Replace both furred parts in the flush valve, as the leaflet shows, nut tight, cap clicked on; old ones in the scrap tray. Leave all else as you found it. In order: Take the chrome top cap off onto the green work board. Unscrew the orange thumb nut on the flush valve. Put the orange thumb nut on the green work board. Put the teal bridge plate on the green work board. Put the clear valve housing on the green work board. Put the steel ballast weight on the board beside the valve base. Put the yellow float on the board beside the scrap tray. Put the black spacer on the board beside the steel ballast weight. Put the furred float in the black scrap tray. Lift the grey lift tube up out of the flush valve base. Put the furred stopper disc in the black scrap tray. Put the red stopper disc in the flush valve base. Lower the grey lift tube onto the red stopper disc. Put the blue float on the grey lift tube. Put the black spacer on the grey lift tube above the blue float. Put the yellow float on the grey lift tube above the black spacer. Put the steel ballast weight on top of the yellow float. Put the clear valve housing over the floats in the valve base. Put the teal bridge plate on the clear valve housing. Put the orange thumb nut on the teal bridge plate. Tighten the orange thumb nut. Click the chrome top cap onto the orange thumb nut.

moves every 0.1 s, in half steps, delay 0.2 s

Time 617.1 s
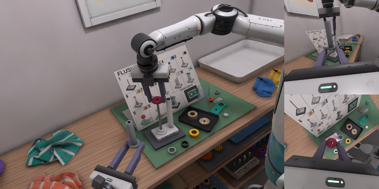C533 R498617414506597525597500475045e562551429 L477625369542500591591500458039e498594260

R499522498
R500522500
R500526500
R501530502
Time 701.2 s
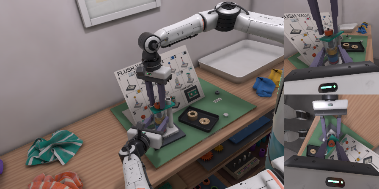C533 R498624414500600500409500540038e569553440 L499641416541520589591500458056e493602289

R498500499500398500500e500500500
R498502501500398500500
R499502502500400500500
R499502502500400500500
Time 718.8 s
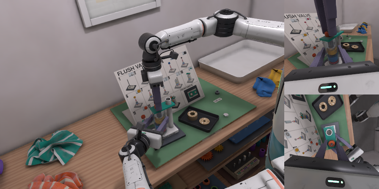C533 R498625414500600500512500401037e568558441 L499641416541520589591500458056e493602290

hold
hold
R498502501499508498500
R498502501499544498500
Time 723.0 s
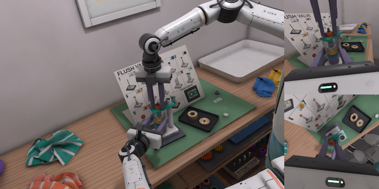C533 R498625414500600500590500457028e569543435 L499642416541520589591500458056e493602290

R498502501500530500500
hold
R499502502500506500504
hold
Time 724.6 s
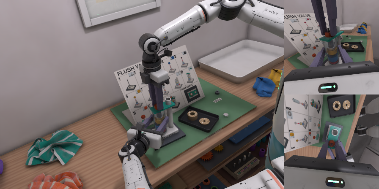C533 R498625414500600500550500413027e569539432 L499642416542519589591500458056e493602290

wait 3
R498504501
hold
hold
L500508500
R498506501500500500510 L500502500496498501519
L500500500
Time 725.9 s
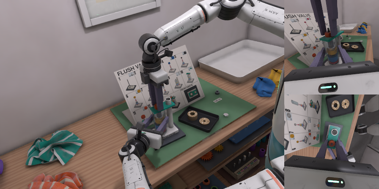C533 R498626414500600500549500413037e568540432 L499641416541520589591500458070e493602289

hold
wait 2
R500498500
R502498499
R502498499
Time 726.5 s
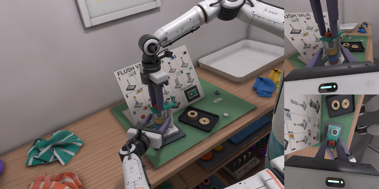C533 R498626414500600501549501413037e568540432 L499641416541521589591500458075e493601289

hold
hold
hold
R500484500 L492498486
R501464502 L485494469
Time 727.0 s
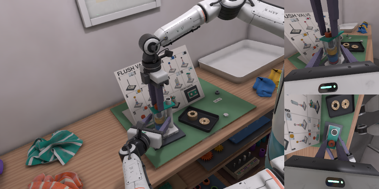C533 R498625414500600501549501413037e569539432 L499641416541521589591500458075e493601289

R507448502500498500500 L477488448e497482459
R518444503498496501500 L471484433e498478449
R549464511498492501500 L467480426504500499500e504482445
R581492521500488500500 L467478426506500498500
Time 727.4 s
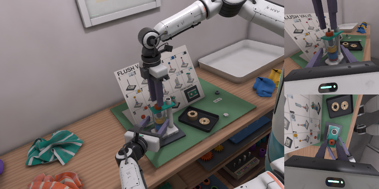C533 R499617414500600500550500413037e572535433 L495640408540521589591500459075e492598281

R599512527499484498500 L467476426509500495500
R601522526499482498500 L468472428512502492500
R600528524499484498500 L465472427513502494500
R601532526499484498500 L465472427513500494500
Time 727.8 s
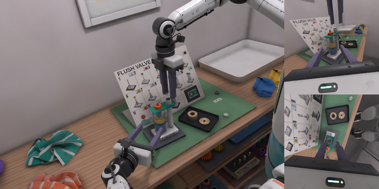C533 R517616419499600500558500419037e587528445 L488635392541516590591500459075e495596269

R601538526499484498500 L468472428513500494500
R598542525501482498500 L469474432513500494500
R594546524502482499500 L477480446511500495500
R592552524499484498500 L484486463507500496500e500492492
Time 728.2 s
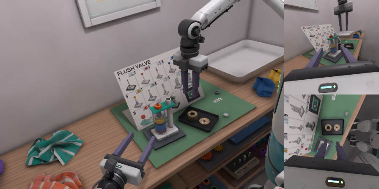C533 R538623425499600500568500427037e604528455 L480628376541505591591500459075e498595261

R589556523499484498500e569546545 L491492482e499492496
R587562522499484498500e573574553
R581570521499484498500e572592549
R574576519502484499500e569598539
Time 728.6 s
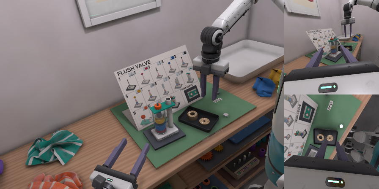C533 R558635429499600500577500436037e620538465 L477625369541500591591500459075e498594260

R561582517502484499500e557596528
R545584513500484500500e540584516
R527570509499488498500e521566509
R512548505502492499500e503544503
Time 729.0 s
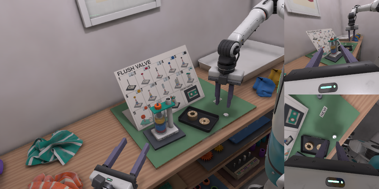C533 R574655433499600500585500447037e633559472 L477625369541500591591500459075e498594260

R502524501e501524502
Re502506501
hold
L500500500
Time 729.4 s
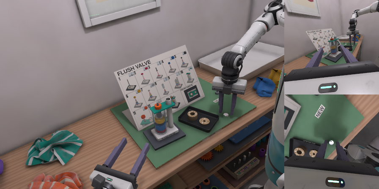C533 R576661434500600500587500451037e634565472 L477626369541500591591500459075e498594260

R500502500
R500510500
R500520500
R500524500e496520501
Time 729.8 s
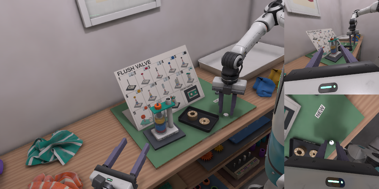C533 R576662434500600500587500450037e634565472 L477626369541500591591500459075e498594260

R500522500e498522501
R500512500e500512500
hold
hold
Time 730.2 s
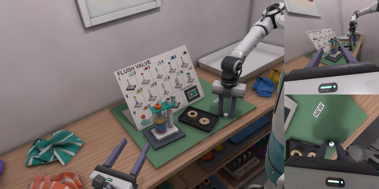C533 R576666434500600500587500450037e633569473 L477626369541500591591500459075e498594260

R500500500500500500463
hold
hold
hold
hold
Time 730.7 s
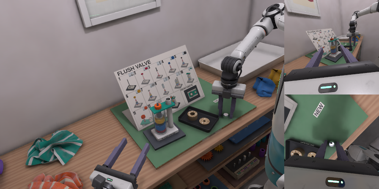C533 R576666434500600500587500450036e633569473 L477626369541500591591500459075e498594260

hold
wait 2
R500484500500498500500
R500464500500496500500
R491436498500492500500
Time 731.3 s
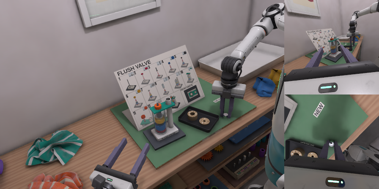C533 R576665434500600500587500451021e633568472 L477626369541500591591500459075e498594260

R479416493500488500500
R459412488499486498500
R439420483499486498500e439456496
R424430480499486498500e421458493
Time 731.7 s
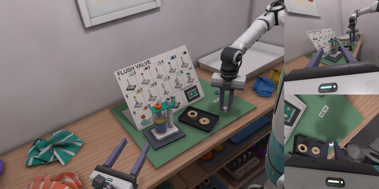C533 R572651433499600500590501457021e632563472 L477626369541500591591500459075e498594260

R418438479500484500500e420462487
R415444478499484502500e420468481
R413446476499486502500e423468476
R411450477501486502500
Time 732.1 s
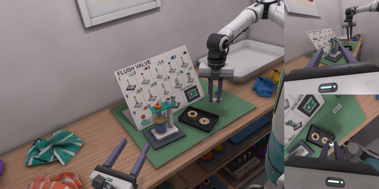C533 R556636429500600500595500468021e615554470 L477626369541500591591500459075e498594260

R409452477501486502500
R409454477500486500500
R409456477500484500500
R406456476501484502500
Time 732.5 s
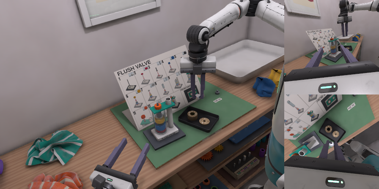C533 R536624424500600500598500478021e597549462 L477626369541500591591500459075e498594260

R406458476501486502500
R404462477501486502500
R406468476501486502500
R416486480501488504500
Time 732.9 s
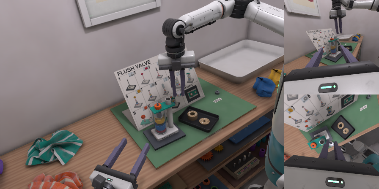C533 R516615419501600500599499489021e580546450 L477626369541500591591500459075e498594260

R431506484501490504500
R459524493501492502500
R484532500501494502500
R497524503
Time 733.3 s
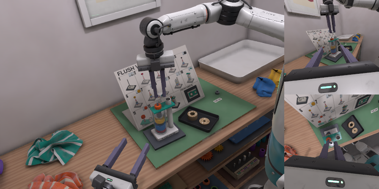C533 R498614414501600500600499499021e569549439 L477626369541500591591500459075e498594260

hold
hold
hold
R500506500
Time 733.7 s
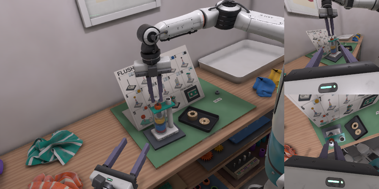C533 R498617414500600500600500500021e569550440 L477626369541500591591500459075e498594260

R501512502
R501518502
R500518500
R500522500
R500520500 L500500500
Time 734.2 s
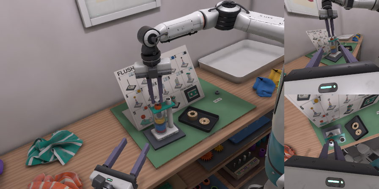C533 R498620414500600500600500500021e569552440 L477626369541500591591500459075e498594260

R500526500
R500532500
R500524500
R501514502
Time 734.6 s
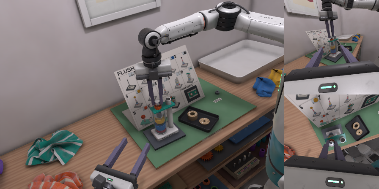C533 R498621414499600500600501500021e569552440 L478625369541500591591500459075e498594260

R500506500
R500498500
R500496500
hold
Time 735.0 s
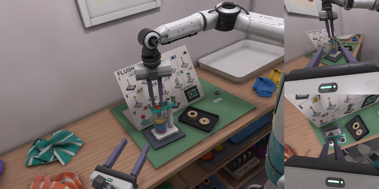C533 R498621414500600500600500500021e569552440 L477626369541500591591500459075e498594260

hold
R500498500
R500500500500500500523
hold
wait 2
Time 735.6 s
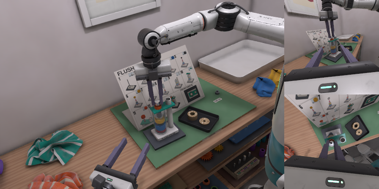C533 R498621414500600500600500500030e569552440 L477625369541500591591500459075e498594260

R500498500
R500488500
R500472500500500500535
R500448500
